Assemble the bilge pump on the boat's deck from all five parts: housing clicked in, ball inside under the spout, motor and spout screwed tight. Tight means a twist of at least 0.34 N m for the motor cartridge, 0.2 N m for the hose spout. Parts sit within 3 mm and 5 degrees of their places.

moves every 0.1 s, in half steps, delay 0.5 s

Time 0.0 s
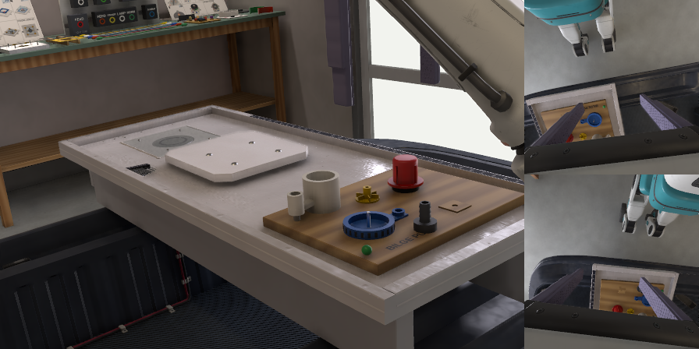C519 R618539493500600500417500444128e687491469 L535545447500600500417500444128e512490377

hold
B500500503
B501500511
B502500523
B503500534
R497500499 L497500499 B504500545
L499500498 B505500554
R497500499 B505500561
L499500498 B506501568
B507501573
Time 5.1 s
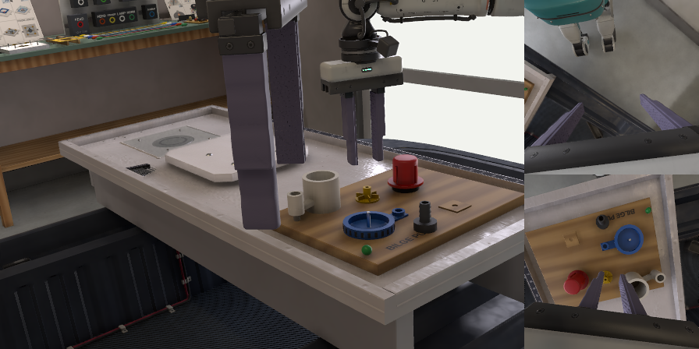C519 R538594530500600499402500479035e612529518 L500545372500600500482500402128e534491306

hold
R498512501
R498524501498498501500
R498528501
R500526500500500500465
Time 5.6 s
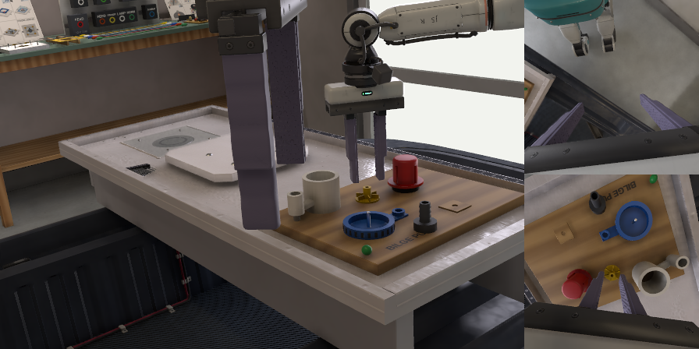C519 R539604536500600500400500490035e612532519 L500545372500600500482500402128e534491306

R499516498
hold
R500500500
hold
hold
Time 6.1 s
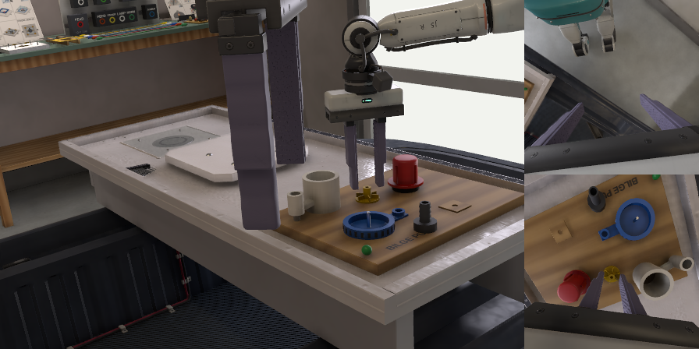C519 R539608537500600500401500489035e612533519 L500545372500600500482500402128e534491306

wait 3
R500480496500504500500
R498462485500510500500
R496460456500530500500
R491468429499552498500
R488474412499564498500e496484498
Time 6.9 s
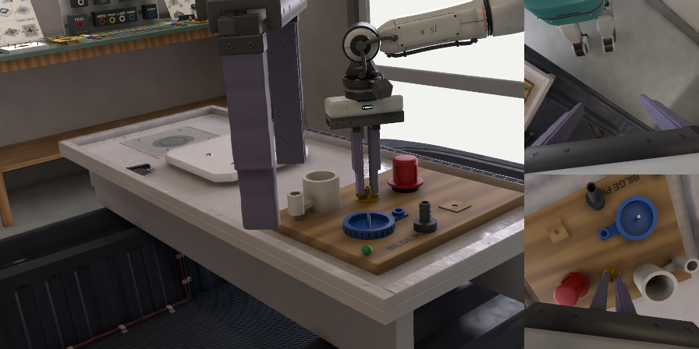C519 R539610536500600500401500490014e611533519 L500545372500600500482500402128e534491306

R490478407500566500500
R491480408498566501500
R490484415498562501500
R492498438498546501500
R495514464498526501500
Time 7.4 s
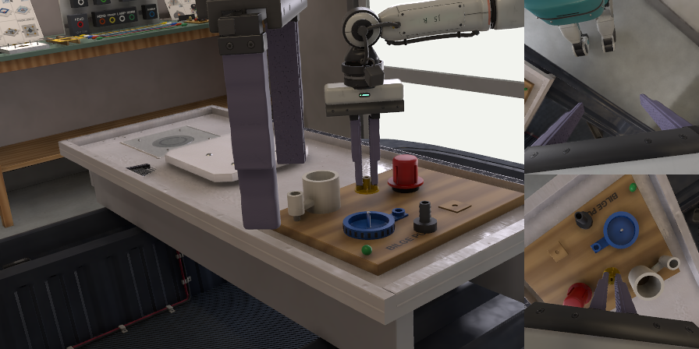C519 R537602528500600500401500512015e612531519 L500545372500600500482500402128e534491306

R498516485497512499500
R498512497
hold
hold
hold
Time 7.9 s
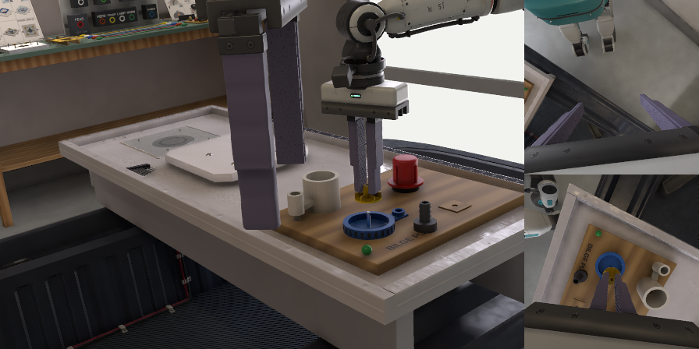C519 R535598505500600501422499563014e609524517 L500545371500600500482500402128e534490306

R500504500
R500510500
R500514500
R500514500
R500508500501500502500
hold
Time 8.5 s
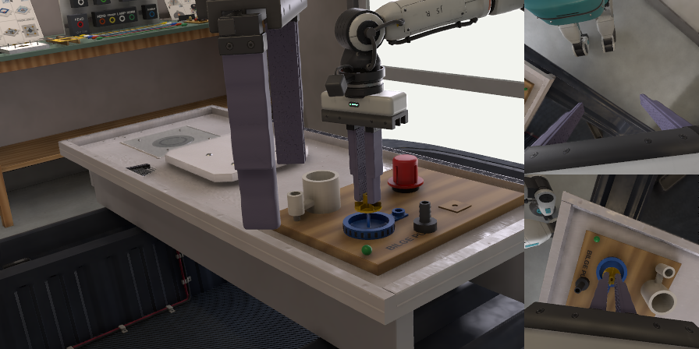C519 R534601503500600500426500567014e607523517 L500545372500600500482500402128e534490306

R500500500
hold
R500502500
R500514500
R500526500
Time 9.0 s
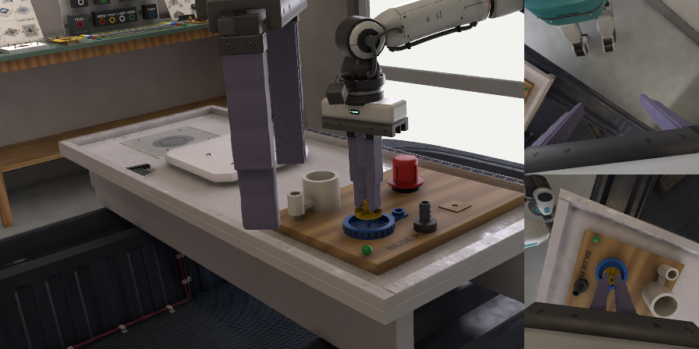C519 R534604503500600500425500567014e607524517 L500545372500600500482500402128e534490306

R500526500
R500518500500500500517
R500510500
hold
hold
hold
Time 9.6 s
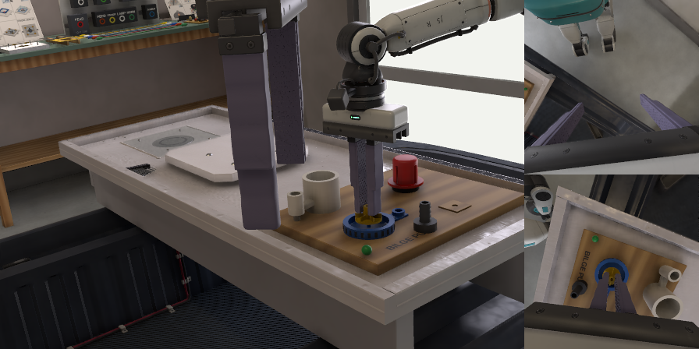C519 R534607503500600500426500567014e607524517 L500545372500600500482500402128e534490306

hold
R500474500
R498448504500504500500
R489430520500518500500e502486496
R476428542500536500500
R462452566499556498500
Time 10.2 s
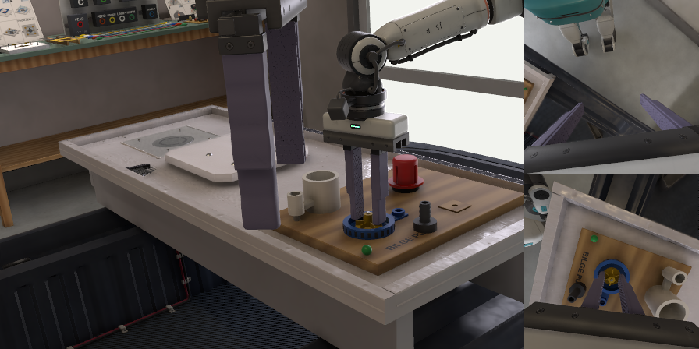C519 R534609503500600500426500567031e606525517 L500545372500600500482500402128e534490306

R451480584499572498540
R446494591500576500540
R449496587501572502540
R461508564503554501540
R476518539503532501540
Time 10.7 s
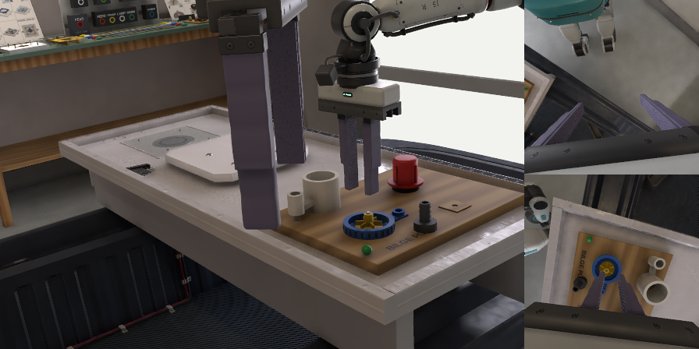C519 R531594510500600500440500580031e604519515 L500545372500600500482500402128e534490306

R490516519503514501529
hold
hold
hold
hold
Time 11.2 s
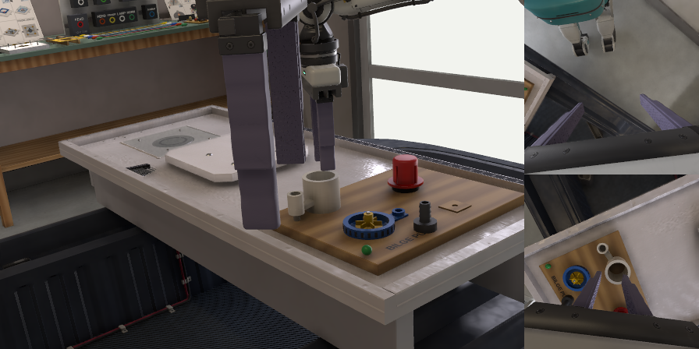C519 R519593529500600499493501600058e591515512 L500545372500600500482500402128e534490306

hold
R500522500
R500544500
R500552500500502500500
R499544498498502501464
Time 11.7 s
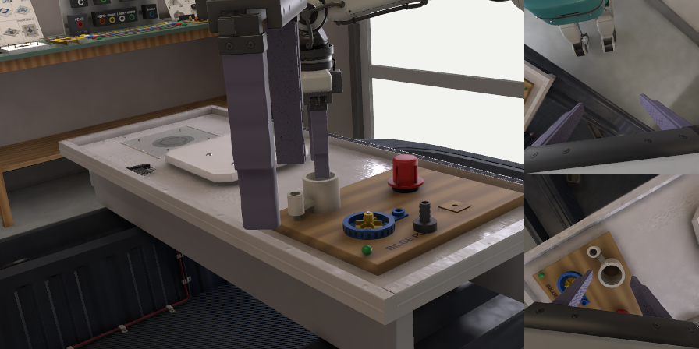C519 R518595532500600500500500600087e589515511 L500545372500600500482500402128e534490306

R499526498
hold
hold
R500500500
hold
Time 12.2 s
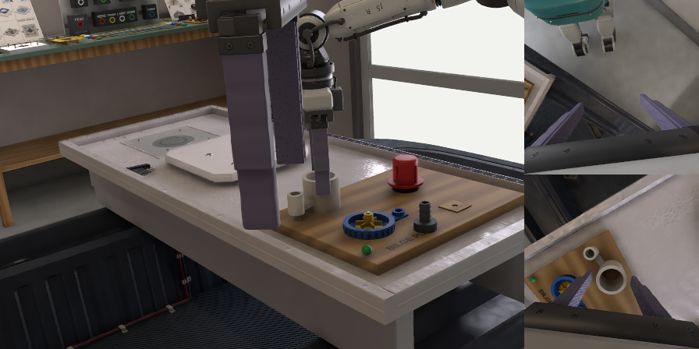C519 R518605532500600500501500600087e588518512 L500545372500600500482500402128e534490306

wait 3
R500478500502496499500
R501458497500490500500
R508448486500462500500e523492503
R515454478500432500500e532498507
R517474474500416500500e530504508
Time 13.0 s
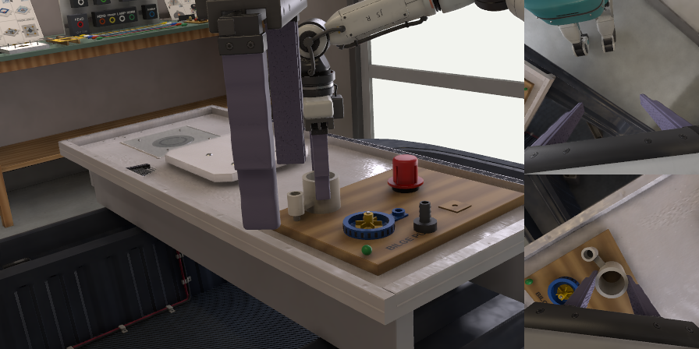C519 R518606532500600499501501600063e588519512 L500545372500600500482500402128e534490306

R519492468500408500500
R519500468499406498500
R519498468499406498500
R519498468500404500500
R519500468500404500500
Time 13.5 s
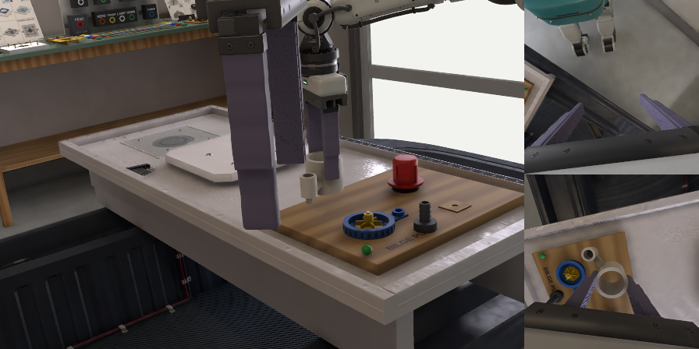C519 R520596528499600500464500593063e592517513 L500545372500600500482500402128e534490306

R519500468499404498500
R519500468499406498500e518520508
R519498468500406500500
R521500469499404498500
R519500468499404498500
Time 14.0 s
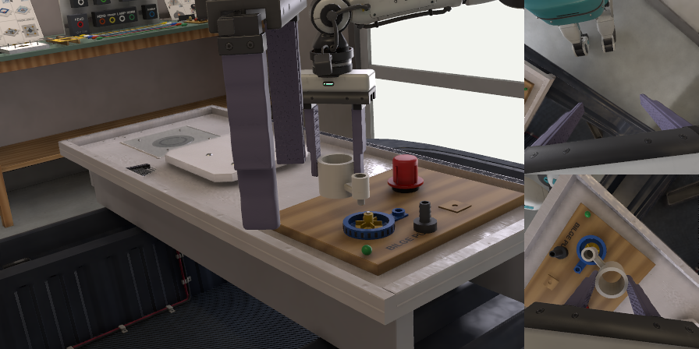C519 R525595519499600500405499530063e599520515 L500545372500600500482500402128e534490306

R519500468500404500500
R519500468500406500500
R517504469499410498500
R513518479499436498500
R507528489499464498500
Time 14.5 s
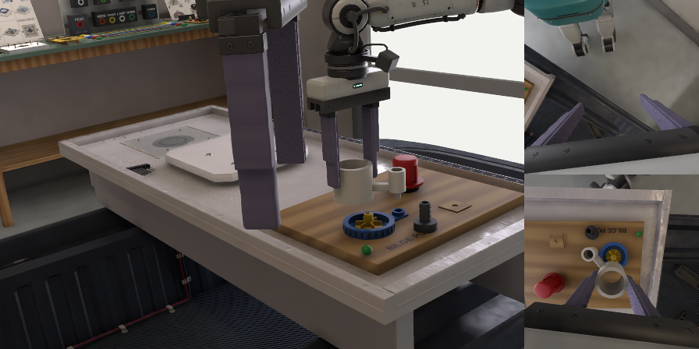C519 R530595511500600500418500443063e605524517 L500545372500600500482500402128e534491306

R504524495500484500500
R501514497
R500506500
hold
hold
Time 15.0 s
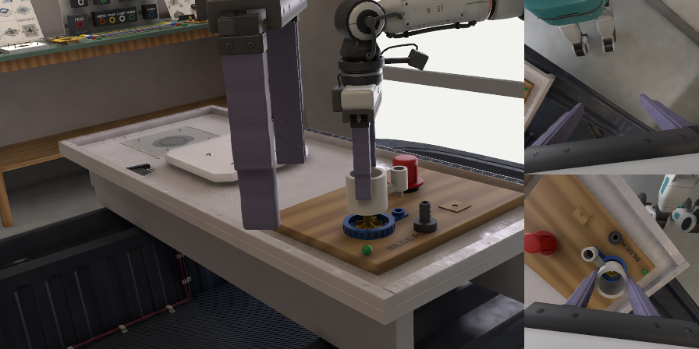C519 R534598504500600500478500402063e608527518 L500545371500600500482500402128e534491306

hold
R500504500
R498508501
R498512501
R500516500e499510503
R502516499
